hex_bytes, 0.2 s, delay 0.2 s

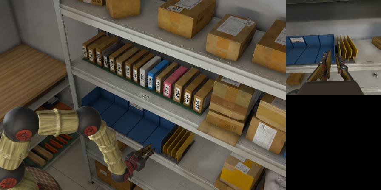R 46 1347 1074, 54 33 78, 82 0 -57, 15. Base. Camera 1483, 0 67 75, 100 0 0

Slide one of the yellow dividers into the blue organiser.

7948418DF800800800E89800800800
